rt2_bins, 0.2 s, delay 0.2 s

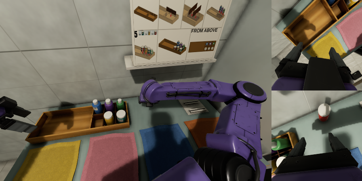R 443 -261 922, 45 -22 -87, -45 -90 0, 78. L 492 274 1013, 11 -24 -97, -90 -43 0, 94. Base. Head -25 42. Camera 126 -36 1357, 67 -31 -67, -42 -91 0

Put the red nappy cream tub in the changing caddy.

0 144 108 122 128 129 139 43 128 128 128 128 128 128 0 128 128 128 128 128
